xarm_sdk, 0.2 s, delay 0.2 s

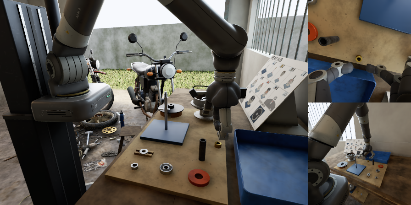R 611 -87 66, 0 0 -100, 0 100 0, 30, tips 0 -28 158, 30 124 158, 0 25 160, -30 124 158. Camera 475 -635 361, -13 93 -33, 99 13 -3
arm.set_servo_cartesian([610.5, -86.6, 65.5, 180.0, -0.2, 179.9])
arm.set_gripper_position(166)
arm.move_thumb(0.0, -27.9, 158.2)
arm.move_index(30.3, 123.6, 158.0)
arm.move_middle(0.0, 25.2, 160.2)
arm.move_ring(-30.3, 123.6, 158.0)

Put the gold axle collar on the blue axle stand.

arm.set_servo_cartesian([610.6, -87.8, 29.8, 180.0, -0.2, 179.8])
arm.set_gripper_position(169)
arm.move_thumb(0.0, -28.3, 157.7)
arm.move_index(30.3, 125.1, 157.3)
arm.move_middle(0.0, 25.4, 160.0)
arm.move_ring(-30.3, 125.1, 157.3)
